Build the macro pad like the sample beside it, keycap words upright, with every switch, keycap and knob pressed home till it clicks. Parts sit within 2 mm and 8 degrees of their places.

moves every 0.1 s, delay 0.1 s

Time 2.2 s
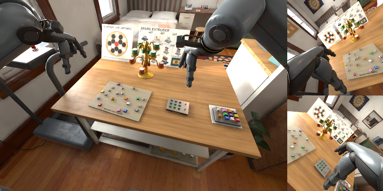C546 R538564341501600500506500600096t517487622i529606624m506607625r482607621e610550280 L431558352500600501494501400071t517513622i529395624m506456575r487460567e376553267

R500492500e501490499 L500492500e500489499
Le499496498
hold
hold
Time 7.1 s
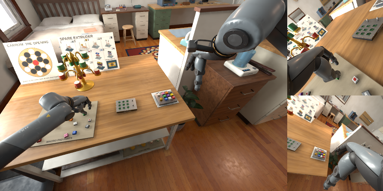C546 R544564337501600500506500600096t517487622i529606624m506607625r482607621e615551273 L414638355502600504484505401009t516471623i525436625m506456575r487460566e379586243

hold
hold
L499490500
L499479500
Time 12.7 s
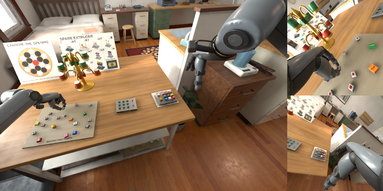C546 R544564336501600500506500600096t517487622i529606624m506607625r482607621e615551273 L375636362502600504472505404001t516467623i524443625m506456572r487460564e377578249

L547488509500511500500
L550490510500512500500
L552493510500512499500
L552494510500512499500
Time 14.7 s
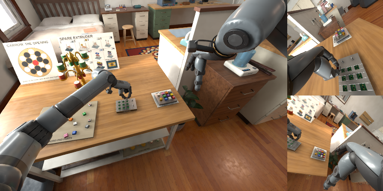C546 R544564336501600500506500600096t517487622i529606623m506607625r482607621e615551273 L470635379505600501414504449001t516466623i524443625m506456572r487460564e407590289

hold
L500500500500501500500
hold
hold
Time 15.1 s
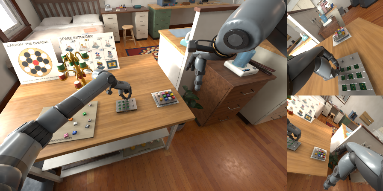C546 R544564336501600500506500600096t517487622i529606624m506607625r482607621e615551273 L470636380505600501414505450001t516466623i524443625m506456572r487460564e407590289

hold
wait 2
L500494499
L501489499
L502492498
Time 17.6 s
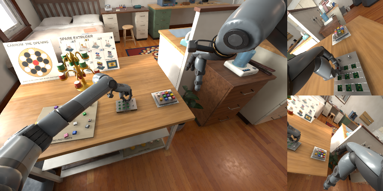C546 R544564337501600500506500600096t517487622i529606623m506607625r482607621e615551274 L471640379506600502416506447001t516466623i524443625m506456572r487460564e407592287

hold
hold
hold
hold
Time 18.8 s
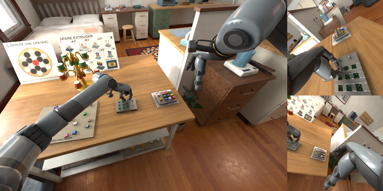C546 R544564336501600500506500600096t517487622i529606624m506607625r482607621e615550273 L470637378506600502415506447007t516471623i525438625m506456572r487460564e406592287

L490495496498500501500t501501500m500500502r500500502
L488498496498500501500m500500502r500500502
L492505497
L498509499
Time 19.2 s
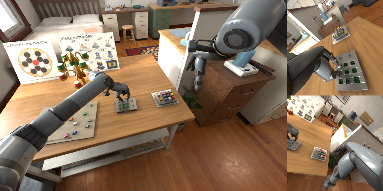C546 R544564336501600500506500600096t517487622i529606624m506607625r482607621e615551273 L466637376504600499415503447009t517471623i525436625m506456574r487460566e404591286

L500511500
L500513499
L499512499
hold
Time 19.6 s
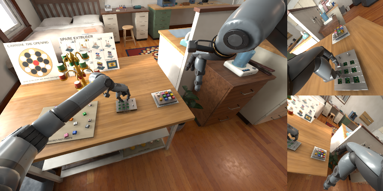C546 R544564337501600500506500600096t517487622i529606624m506607625r482607621e615551274 L466638378505600501416505447008t517471623i525437624m506456575r487460566e404592286

hold
hold
Li500497501
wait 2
L498505498i500496501
L498498498
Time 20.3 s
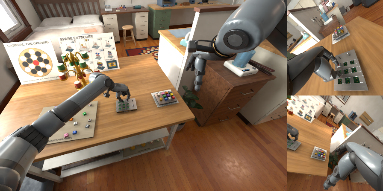C546 R544564337501600500506500600096t517487622i529606624m506607625r482607621e615551274 L466638377505600500416504447009t517471623i525436625m506456575r487460566e404592286

L499492499
L499486499e495492502
L495481496i500501500
L488480492i500502499
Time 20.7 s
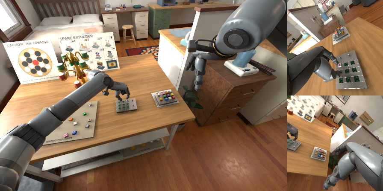C546 R544564336501600500506500600096t517487622i529606623m506607625r482607621e615551273 L465633376504600499415503447010t517471623i525434625m506456575r487460566e402589285

L477484484500501500500
L467488478i500501500
L462493474500501500500
L461496473500501499500
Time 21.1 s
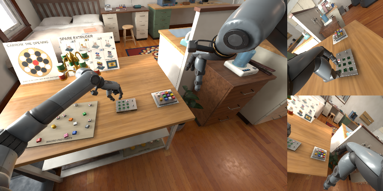C546 R544564336501600500506500600096t517487622i529606623m506607625r482607621e615551273 L452627367504600500415503448009t517471623i525435625m506456575r487460566e391586276

L462499473500502499500
L462502473500502500500
L462505474500502500500
L462507474
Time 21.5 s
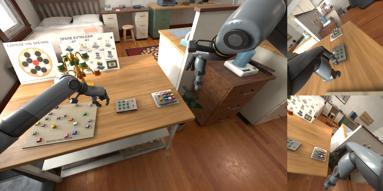C546 R544564336501600500506500600096t517487622i529606623m506607625r482607621e615551273 L436628355504600501413504450009t517471623i525436625m506456575r487460566e381582261

L462510473500501500500
L464512475500501500500
L473515480
L482517487499501500500
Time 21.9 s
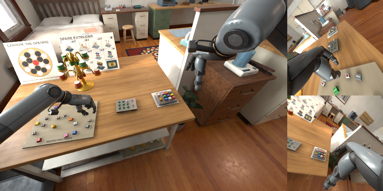C546 R544564337501600500506500600096t517487622i529606623m506607625r482607621e615551274 L421633344505600502413505451009t517471623i525436625m506456575r487460566e377579248

L490516493
L497512498
L500507500500500500500
hold
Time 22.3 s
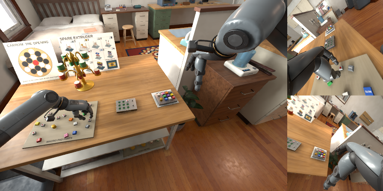C546 R544564336501600500506500600096t517487622i529606624m506607625r482607621e615551273 L418638342505600501413505452009t517471623i525436625m506456575r487460566e377580246

hold
hold
hold
L504504499500501500500
L507508498
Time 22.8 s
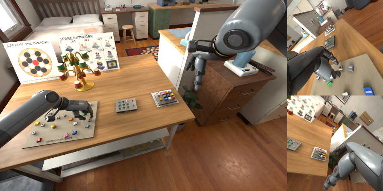C546 R544564336501600500506500600096t517487622i529606623m506607625r482607621e615551273 L419639342505600501412505452009t517471623i525436625m506456575r487460566e377580247

L505510498500501500500
L502509499
L500506500
hold
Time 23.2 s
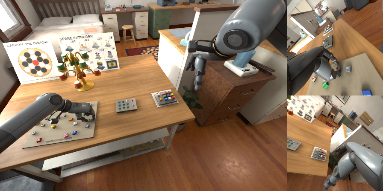C546 R544564336501600500506500600096t517487622i529606624m506607625r482607621e615551273 L420642342505600501412505453009t517471623i525436625m506456575r487460566e378582247

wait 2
L500500500t500497501i500505500
L500498500t500497500
Lt500495500i500506500
Lt500495500i500506500
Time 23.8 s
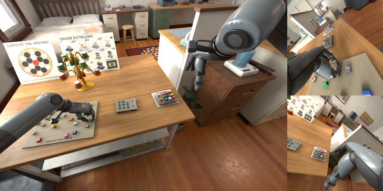C546 R544564336501600500506500600096t517487622i529606623m506607625r482607621e615551273 L420642342505600501412505453005t517469624i525440625m506456575r487460566e378582247

Li500506500
Lt500499500i500503499
Lt500499499m500500499r500500499
Lm500500498r500500498
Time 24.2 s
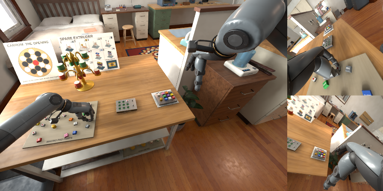C546 R544564336501600500506500600096t517487622i529606624m506607625r482607621e615551273 L420642342505600501412505453002t517468624i524443625m506456575r487460566e378582247

L500497500t501498499
L500492500m500500498r500500498
L503486503
L508482507
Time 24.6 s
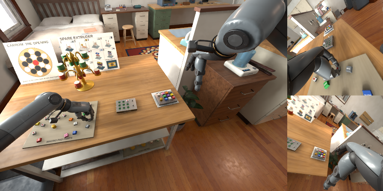C546 R544564336501600500506500600096t517487622i529606623m506607625r482607621e615551273 L421640342505600501412505453002t517468624i524443625m506456572r487460564e377581247

L518480516500499500500
L527481525
L534485531500499500500
L537489534
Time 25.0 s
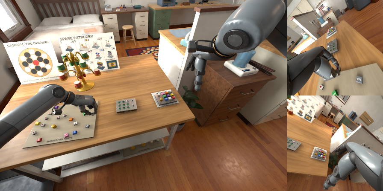C546 R544564336501600500506500600096t517487622i529606623m506607625r482607621e615551274 L430631351505600501412505452002t517468624i524443625m506456572r487460564e380582258

L537492534500499500500
L538495534
L538500534501499500500
L536503533501499500500
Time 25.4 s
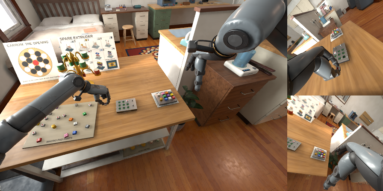C546 R544564336501600500506500600096t517487622i529606623m506607625r482607621e615551273 L446629366505600500413504451002t517468623i524443625m506456572r487460564e391586275

L530508527501499500500
L522513519
L510514509
L502512502
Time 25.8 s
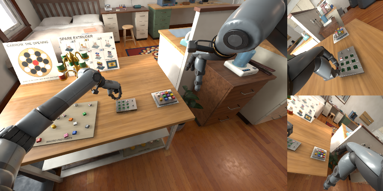C546 R544564336501600500506500600096t517487622i529606623m506607625r482607621e615550273 L457633376505600500413504450002t517468623i524443625m506456572r487460564e400588284

L499507499
hold
hold
L500500500
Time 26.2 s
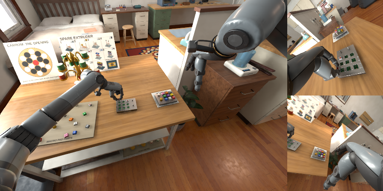C546 R544564336501600500506500600096t517487622i529606624m506607625r482607621e615551273 L458635377505600501413505450002t517468623i524443625m506456572r487460564e400589284

hold
hold
hold
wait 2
L501505496
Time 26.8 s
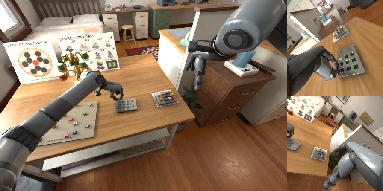C546 R544564336501600500506500600096t517487622i529606624m506607625r482607621e615551273 L458635377505600501414505450002t517468623i524443625m506456572r487460564e400589284

L501511493501500501500
L501510496
L501506500
L501504502
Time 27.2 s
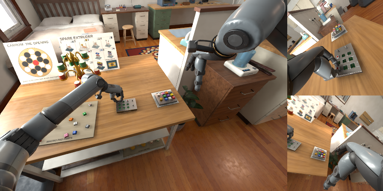C546 R544564336501600500506500600096t517487622i529606624m506607625r482607621e615551274 L458639375504600502413505450002t517468623i524443625m506456572r487460564e400591282

L501503502
L500502500
hold
hold
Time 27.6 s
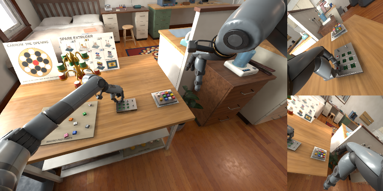C546 R544564336501600500506500600096t517487622i529606624m506607625r482607621e615551273 L458640375504600502413505450002t517467623i524443625m506456572r487460564e401591282

hold
hold
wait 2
L500500500t500499500i500501500
L500500500500499500500t500501500i500501500
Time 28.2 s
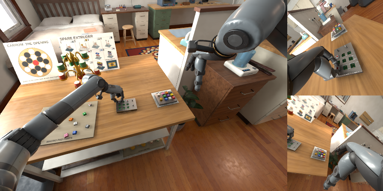C546 R544564336501600500506500600096t517487622i529606624m506607625r482607621e615551273 L458640375504600502413504450002t517467623i524442625m506456572r487460564e400591282

Li500499500
L500499500t500502500i500498500
L500497500t500503500i500497500
L499493500t500503500i500496500
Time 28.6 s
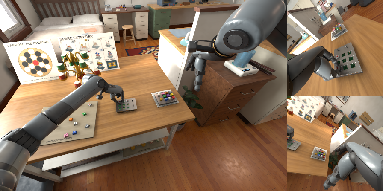C546 R544564336501600500506500600096t517487622i529606623m506607625r482607621e615551273 L458639375504600502414504449005t517469623i525440625m506456572r487460564e400591282

L497491499499501500500t500503500i500495500m500500502r500500502
L494492498t500501500
L490495498498500500500m500500502r500500502
L488499497
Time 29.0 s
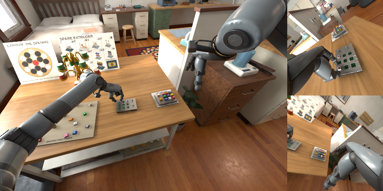C546 R544564336501600500506500600096t517487622i529606623m506607625r482607621e615551273 L455636375504600500414503450009t517472623i525436625m506456574r487460566e399589282

L491505498499500500500m500500501r500500501
L497510498
L500511499
L500514499
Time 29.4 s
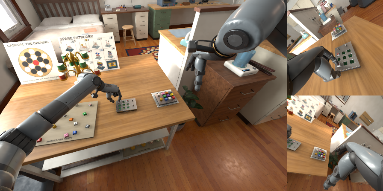C546 R544564337501600500506500600096t517487622i529606623m506607625r482607621e615551274 L453638375505600500414504450009t517472623i525437625m506456575r487460566e398590282

Li500499500
L498513499
Li500497501
Li500496501
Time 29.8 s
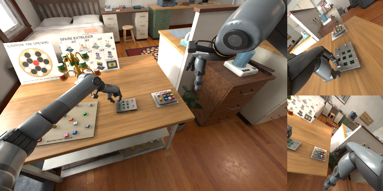C546 R544564337501600500506500600096t517487622i529606624m506607625r482607621e615551274 L454638375505600501414505450008t517472623i525438624m506456575r487460566e398590282

hold
Li500495502
hold
Li500494502
L498511498
L498506499
L498499499i500494502
L499493499
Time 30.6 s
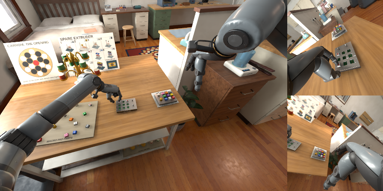C546 R544564337501600500506500600096t517487622i529606623m506607625r482607621e615551274 L453638375505600500414504450009t517472623i525436625m506456575r487460566e398590281

L499487499i500497501
L492482497500498501500i500503499e490490498
L481481494500497500500i500504499
L466485490500494500500
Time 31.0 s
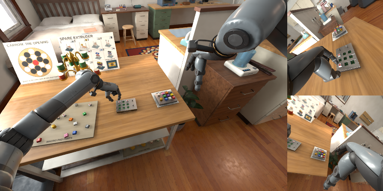C546 R544564336501600500506500600096t517487622i529606623m506607625r482607621e615550273 L450632373503600499414503448010t517472623i525433625m506456575r487460566e394586279

L455490487500492500500
L449493485500492500500
L448495485500492500500
L449497485500491500500
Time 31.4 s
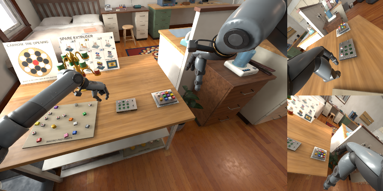C546 R544564336501600500506500600096t517487622i529606624m506607625r482607621e615551273 L431627367504600500421503439009t517472623i525435625m506456575r487460566e384581267

L450499485500491500500
L449500485500492500500
L449501484500492500500
L449502484500491500500
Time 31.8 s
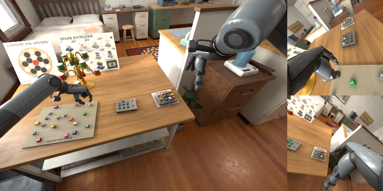C546 R544564336501600500506500600096t517487622i529606624m506607625r482607621e615551273 L408627361504600501430504429009t517472623i525435625m506456575r487460566e377577255

L449503485500491500500
L449504485500492500500e493489483
L450505485500492500500e495492484
L450505485500491500500e497496485
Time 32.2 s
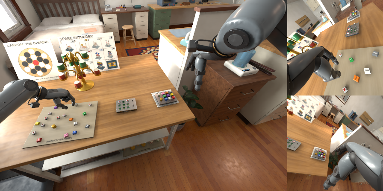C546 R544564336501600500506500600096t517487622i529606623m506607625r482607621e615551273 L386628354504600502439504421009t517472623i525435625m506456575r487460566e374573246

L450507484500491500500
L450508485500492500500
L453510485500492501500
L462513488500493501500
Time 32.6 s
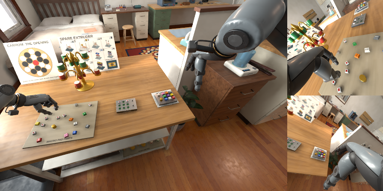C546 R544564336501600500506500600096t517487622i529606624m506607625r482607621e615551273 L364631347504600503451505413009t517472623i525435625m506456575r487460566e374574242

L472515491500495500500
L485514496
L496511499
L501507500
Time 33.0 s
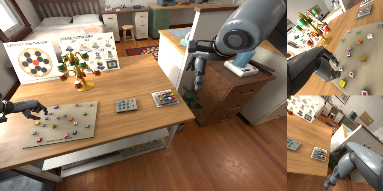C546 R544564336501600500506500600096t517487622i529606624m506607625r482607621e615551273 L354637344504600504456505410009t517472623i525435625m506456575r487460566e375576242

hold
hold
hold
hold
L502503502
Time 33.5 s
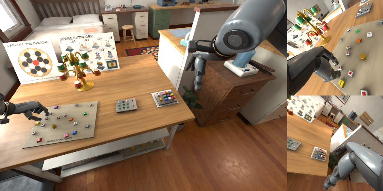C546 R544564336501600500506500600096t517487622i529606623m506607625r482607621e615551273 L354639344504600504456505410009t517472623i525435625m506456575r487460566e375577242

L504507504
L504509503
L502508501
L500505500
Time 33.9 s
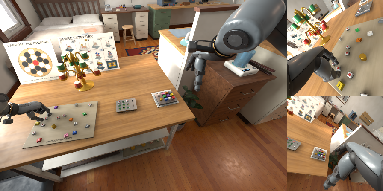C546 R544564336501600500506500600096t517487622i529606623m506607625r482607621e615551273 L355642345504600504456505410009t517472623i525435625m506456575r487460566e376579244

hold
L500501499
hold
Lt500499500i500503500
L500499500t500497500i499506500
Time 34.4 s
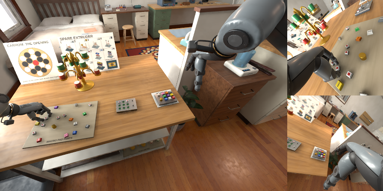C546 R544564336501600500506500600096t517487622i529606623m506607625r482607621e615551273 L355642345504600504456505410009t517471623i525436625m506456575r487460566e376579244

L500498500
Lt500496500i499506499
Lt500496500i499506499
hold
